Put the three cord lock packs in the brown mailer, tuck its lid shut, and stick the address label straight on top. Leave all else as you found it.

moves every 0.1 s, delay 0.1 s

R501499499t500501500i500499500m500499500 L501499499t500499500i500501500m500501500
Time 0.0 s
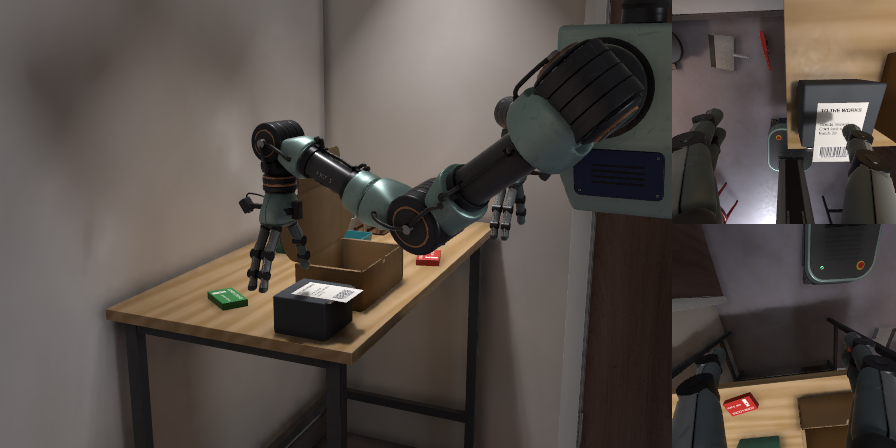C514 R591597644500600500450500413126t500425646i512574647m488574647e670536651 L475600577500600500550500587126t500575645i512426647m488426647e534564529

R498501505501504500500t500509500i500491500m500491500 Lt500491500i500509500m500509500
R492503515502509501500t500512500i500488500m500488500 L500499498t500488500i500512500m500512500
R485507526502516501500t500511499i500489499m500489499 Lt500489500i500511500m500511500
R479511534503521501500t500508499i500490499m500490499 Lt500492500i500505500m500505500
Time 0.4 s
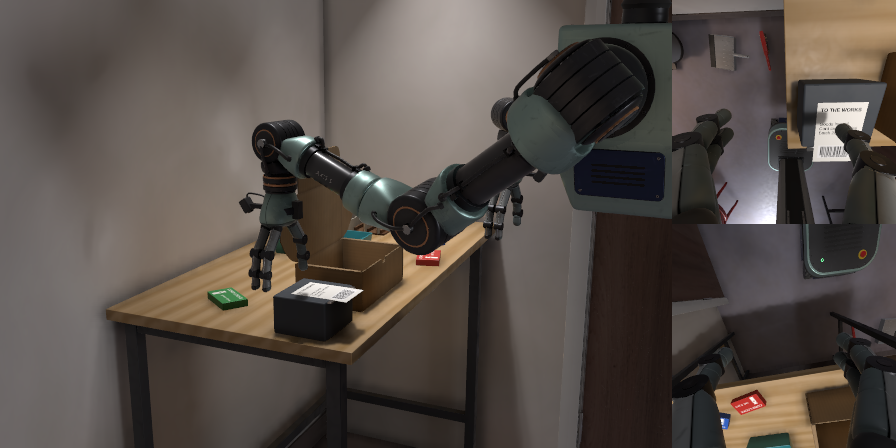C514 R588598650499600501442501419111t500435646i512563647m488563647e668546649 L475600577500600500550500587111t500565646i512436647m488436647e535564529

R475513539504524502500t500506500i500489500m500489500 Lt500494500i500504500m500504500
R474513543505527502500t500506500i500489500m500489500 Lt500499500i500500499m500500499
R473514545505528501500t500506500i500495500m500495500 Lt500499501i500507500m500507500
R473514545505528501500t500507500i500496500m500496500 Lt500501500i500503500m500503500
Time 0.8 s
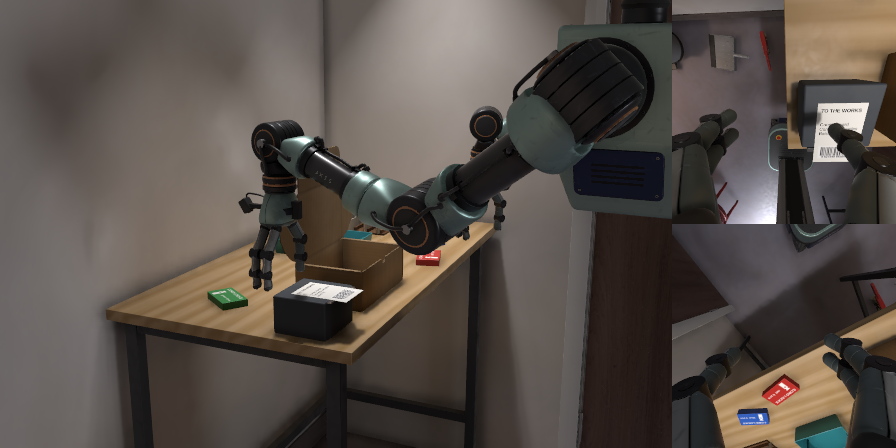C514 R577604668498600506416502446089t500444646i512550647m488550647e652569640 L475600577500600500550500587101t500559646i512441647m488441647e534564529

R472513545505528502500t500501500i500499500m500499500 Lt500495500i500505501m500505501
R472513545506528502500t500504501i500492500m500492500 Lt500484500i500512501m500512501
R473513544506527502500t500501500i500499500m500499500 L501499499t500499500i500501500m500501500
R474512543506526502500t500505500i500496500m500496500 Lt500505499i500496499m500496499
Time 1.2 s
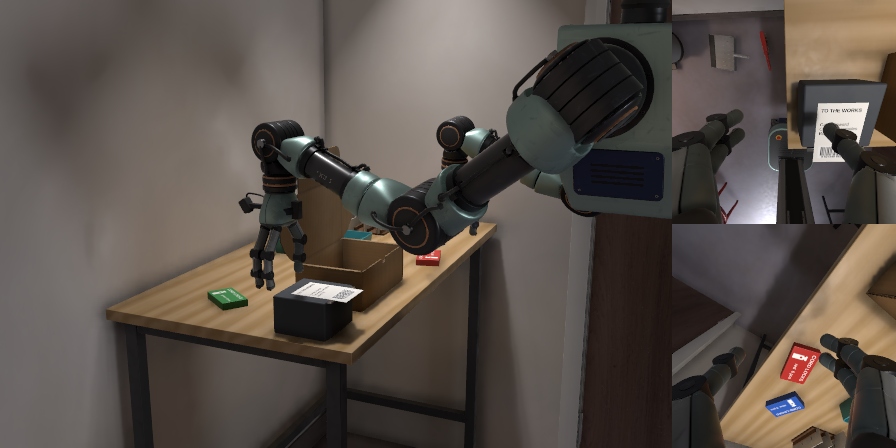C514 R564611688500599512401502485080t500448646i512546647m488546647e630575637 L475600577500600500550500587083t500550647i512450647m488450647e535564529

R478510537505523501500t500503499i500502500m500502500 Li500493499m500493499
R484507527504517501500
R490503517504511501500
R497500507
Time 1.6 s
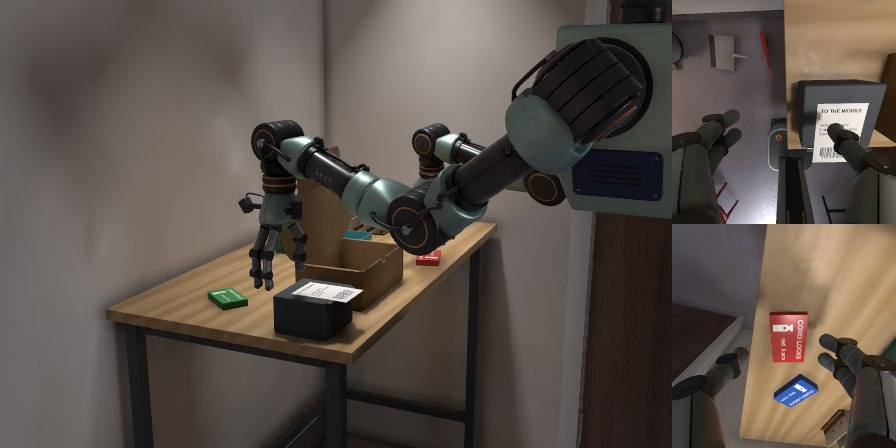C514 R555615702503599516401501516078t500452645i512547647m488547647e612569638 L475600578500600500550500587097t500558646i512444647m488444647e535564530

hold
hold
hold
hold
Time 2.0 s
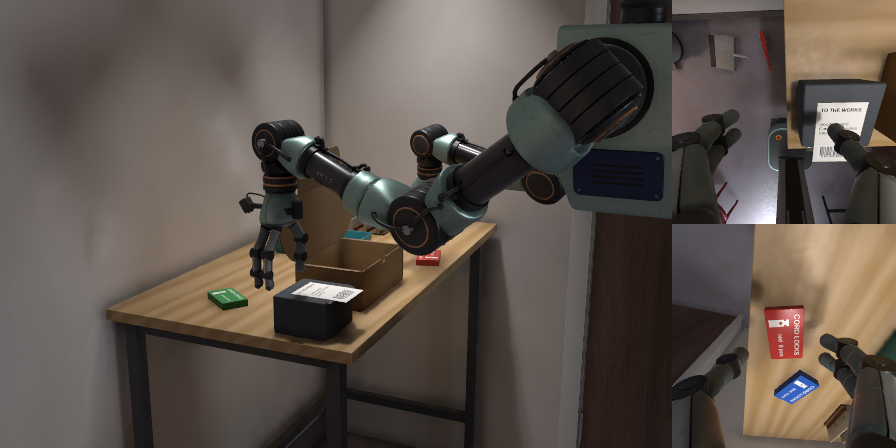C514 R555616703503598517402500517078t500452645i512547647m488547647e610568638 L475600578500600500550500587097t500558646i512444647m488444647e535564530

L500499498
R501497498 L500498497
hold
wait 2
R501509502t500504500i500496500m500496500 Lt500493500i500504500m500504500
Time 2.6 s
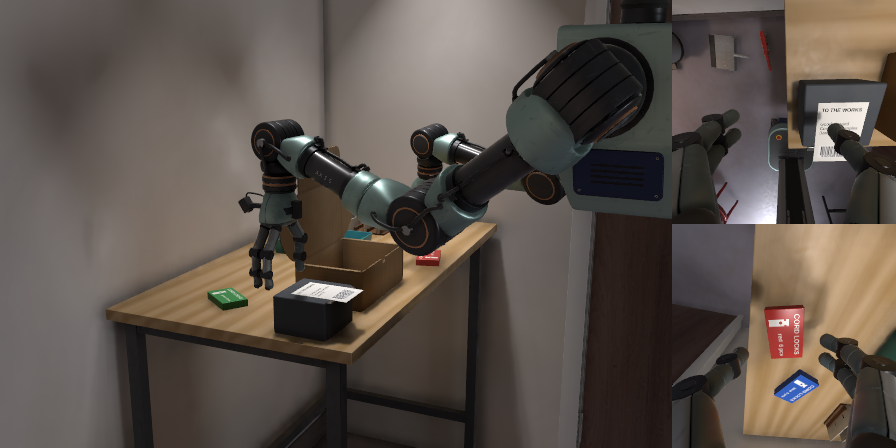C514 R555615703503598518402500517078t500452645i512547647m488547647e610569638 L475600577500600500550500587097t500558646i512444647m488444647e535564529

R501520504t500505500i500495500m500495500 Lt500492500i500505500m500505500
R501522504i500495500m500495500 Lt500494500i500505500m500505500
R501518503t500505500i500495500m500495500 Lt500498500i500505500m500505500
R501516502t500505500i500495500m500495500 Li500504500m500504500
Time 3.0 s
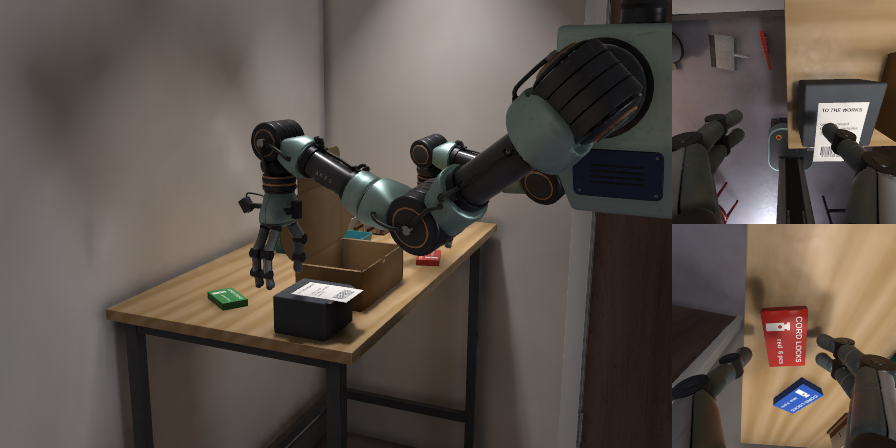C514 R555623705503598517402500518070t500456645i512543647m488543647e609568638 L475600577500600500550500587086t500551646i512448646m488448646e535564529

R501514501t500505500i500495500m500495500 Lt500499500i500503500m500503500
R501507500t500505500i500495500m500495500 Lt500498500
R501501499t500505500i500495500m500495500 Li500504500m500504500
Rt500505500i500495500m500495500 Li500501500m500501500
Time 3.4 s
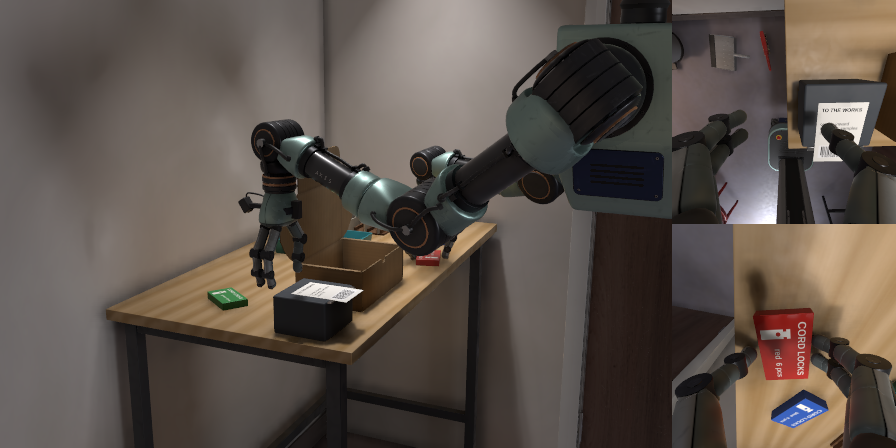C514 R555629706503598517402500518058t500462645i512537647m488537647e608568637 L475600577500600500550500587081t500550646i512452646m488452646e535564529

R501498499500501500500t500505500i500495500m500495500 Lt500496500i500503500m500503500
Rt500502500i500498500m500498500 Lt500499500i500499500m500499500
Rt500507499i500495499m500495499
Rt500512497i500491498m500491498
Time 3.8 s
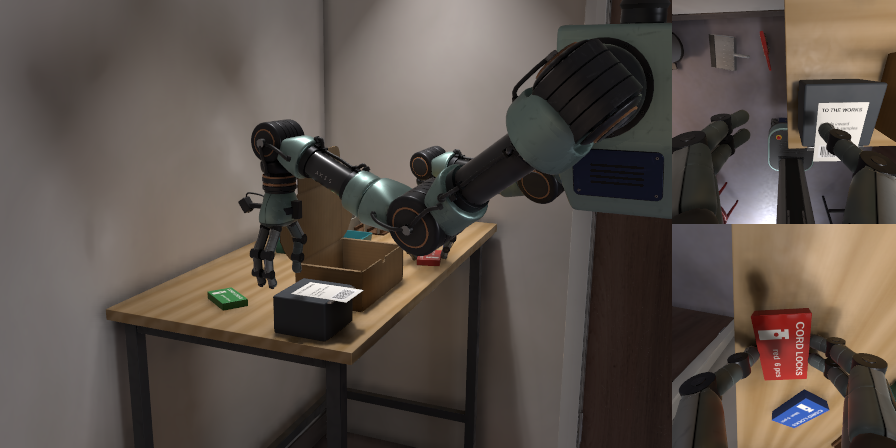C514 R555629706504598517402500518052t500465645i512534647m488534647e608568638 L475600577500600500550500587078t500548646i512453646m488453646e535564529

Rt500514497i500490498m500490498 Lt500501500
Rt500514497i500489498m500489498
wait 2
R502488496500499500500 L503497494503502502500t500492500i500509500m500509500
R503479491500497500500 L504494491506504503500t500488500i500512500m500512500
R509479481500493501500 L504495493505503502500i500512500m500512500
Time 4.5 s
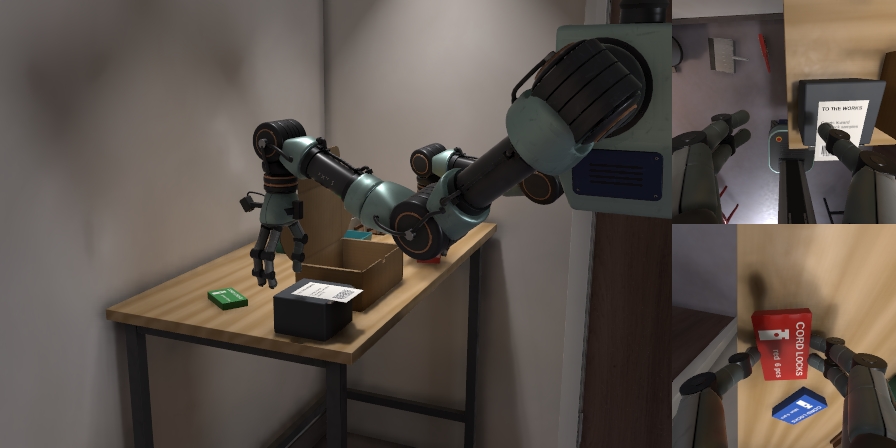C514 R555626706503598517401500517051t500466645i512533646m488534646e608568638 L475600576498600503552499586070t500544646i512457646m488457646e536566529

R514484474500490501500 L502497496502502501500t500489500i500512500m500512500
R510492481500493500500 Lt500499500i500501500m500501500
R504497492 Lt500495499i500503499m500503499
R500499498 Lt500496500i500503500m500503500
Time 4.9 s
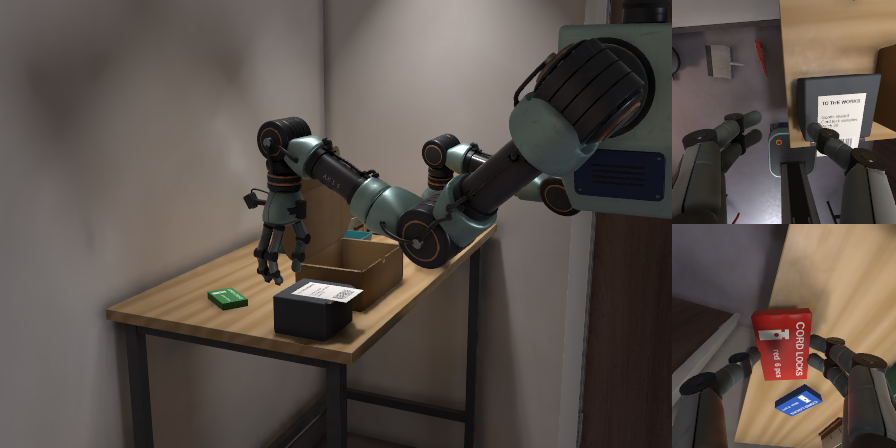C514 R559620698501598518400499507050t500466645i512533646m488533646e619574636 L476599575497600506554497584051t500535646i512467647m488467647e538569527

Lt500495500i500505500m500505500
Lt500496500
R501498498500499500500 Lt500496499
R502497496500498500500 L499499496502500501500t500492498i500506499m500506499
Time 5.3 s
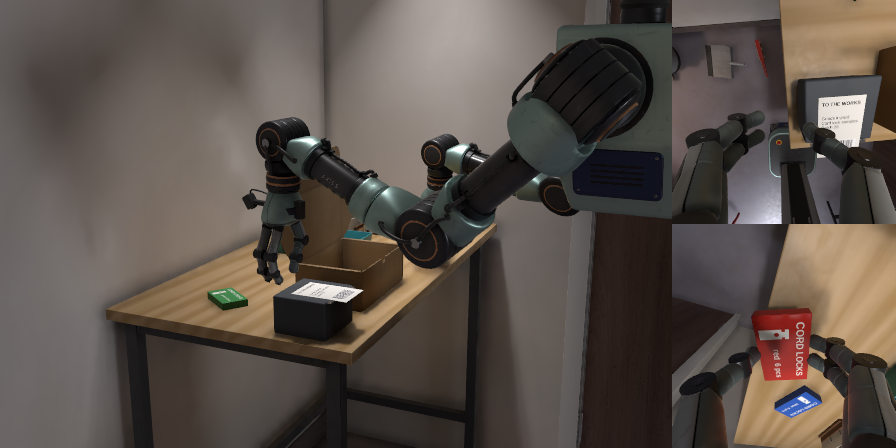C514 R559621698501598517400500507050t500466645i512533646m488533646e619574636 L476599575497600506554497584041t500529645i512471646m488471646e538569527

R505492487500495500500 L492502486508501503500t500499500i500501500m500501500
R509486477500490500500 L484503475514502505500t500496500i500504500m500504500
R515479465500484500500 L481501466519504508500t500501501i500501501m500501501
R519475456500479500500 L483497461521507511500t500497500i500503500m500503500
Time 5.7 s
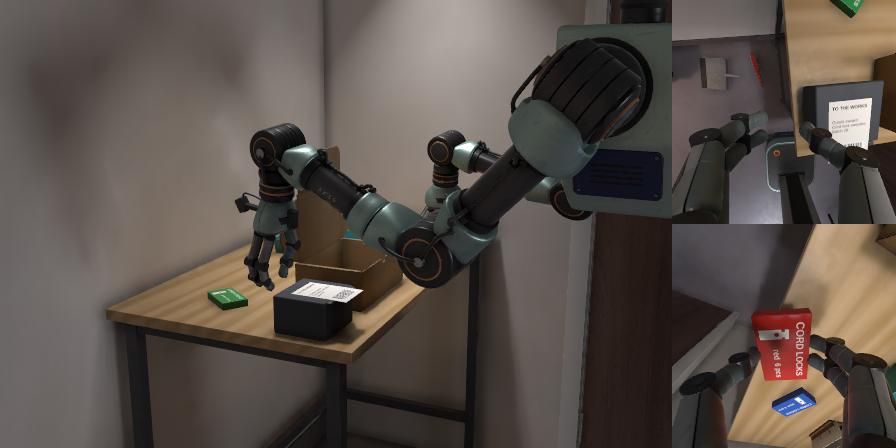C514 R562617691499598517400500495050t500466645i512533646m488533646e624576635 L471600569491597521556488582033t500525645i512475646m488475646e537574520

R521473452500477500500 L492489461522510514500t500501500i500500501m500500501
R521473452499477499500 L502482465522513515500t500501500
R521473451499477499500 L513479470521516514500t500502501i500499500m500499500
R520474452499477500500 L519478475520518513500
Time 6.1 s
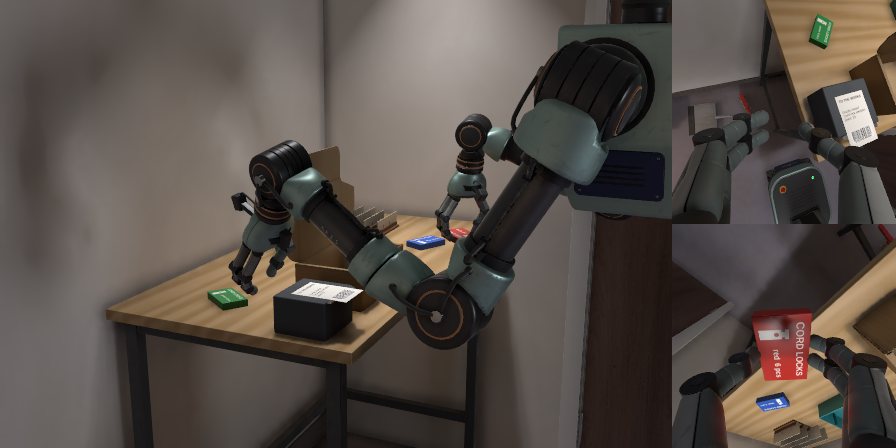C514 R571605671493598517408500462050t500466645i512533646m488533646e642576635 L468594554478582553573478565033t500525645i512475647m488475647e538587491

R519474454499478500500 L523478478520518513500
R518475457499479499500 L524479479520518513500
R515481466499484499500 L521482482518516510500
R510488478498489500500 L515486487514512507500
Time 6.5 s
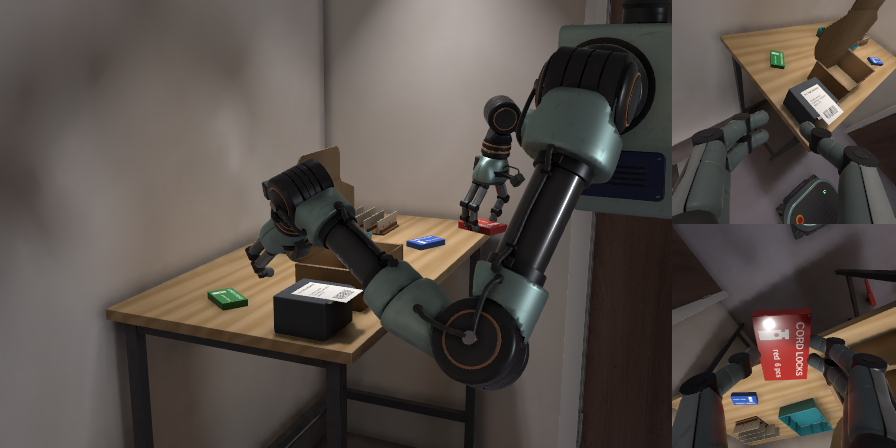C514 R578595651489598514425501434050t500466645i512533646m488533646e658566641 L478584545482560578591480536034t500526646i512475647m488475647e541584454

R505494489 L507492493508506504500
hold
hold
hold
